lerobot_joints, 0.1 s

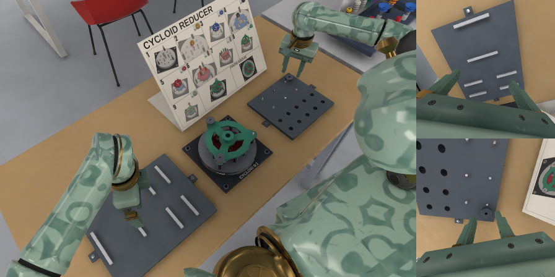R joints 94 42 -86 76 120 -107 -55, 590 -294 56, 0 0 -100, 84 54 0, 42. L joints 111 80 -96 130 -123 112 85, 377 347 116, 1 0 -100, 96 -29 1, 110. Torso joints 272. Base. Camera 66 308 754, 50 -25 -83, -48 -88 -2
{"right_j1.pos": 94.1, "right_j2.pos": 41.9, "right_j3.pos": -86.3, "right_j4.pos": 75.6, "right_j5.pos": 120.0, "right_j6.pos": -107.4, "right_j7.pos": -54.6, "right_grip.pos": 38, "left_j1.pos": 110.6, "left_j2.pos": 80.4, "left_j3.pos": -95.9, "left_j4.pos": 129.6, "left_j5.pos": -123.2, "left_j6.pos": 112.3, "left_j7.pos": 85.4, "left_grip.pos": 100, "t1.pos": 272.0, "forward.pos": 0.0, "left.pos": 0.0, "turn_left.pos": 0.0}

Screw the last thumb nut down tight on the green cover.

{"right_j1.pos": 93.6, "right_j2.pos": 41.9, "right_j3.pos": -86.3, "right_j4.pos": 75.8, "right_j5.pos": 119.2, "right_j6.pos": -106.8, "right_j7.pos": -54.6, "right_grip.pos": 38, "left_j1.pos": 110.6, "left_j2.pos": 80.4, "left_j3.pos": -96.0, "left_j4.pos": 129.5, "left_j5.pos": -123.2, "left_j6.pos": 112.3, "left_j7.pos": 85.4, "left_grip.pos": 100, "t1.pos": 272.0, "forward.pos": 0.0, "left.pos": 0.1, "turn_left.pos": 0.0}
